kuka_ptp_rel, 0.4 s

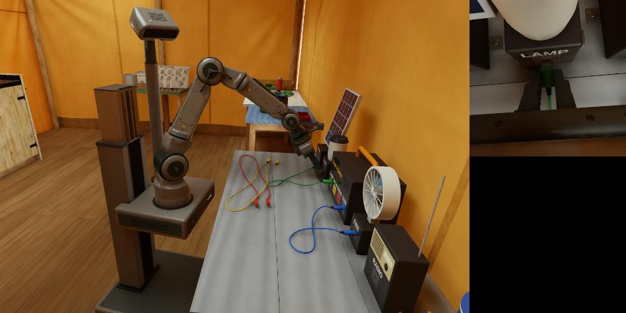R joints -44 21 -30 107 12 21 2, 619 183 50, 55 9 -83, 14 -99 -1, 16. Torso joints 331. Base. Camera 549 -934 511, -22 90 -37, 97 25 2

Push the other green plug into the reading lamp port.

PTP_REL {A1 1.71, A2 1.87, A3 1.09, A4 -2.36, A5 1.23, A6 -0.24, A7 -0.60}
GRIP(6.7)
